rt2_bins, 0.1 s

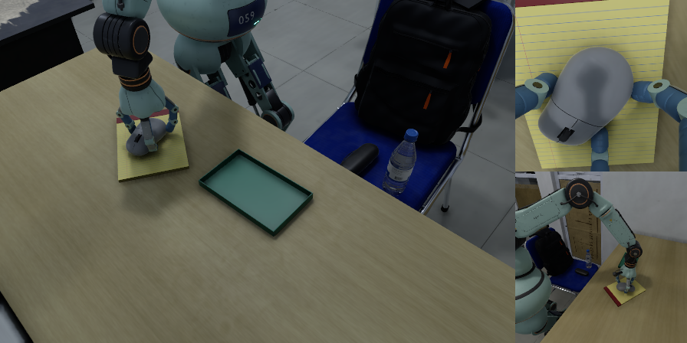R 248 -484 780, -7 5 -100, 91 41 -4, 65, tips 0 -52 147, 32 20 146, -29 15 146. Camera 936 -813 1409, -51 47 -73, 71 70 -4

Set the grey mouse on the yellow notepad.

0 128 128 128 128 128 128 165 128 128 128 128 130 129 128 128 128
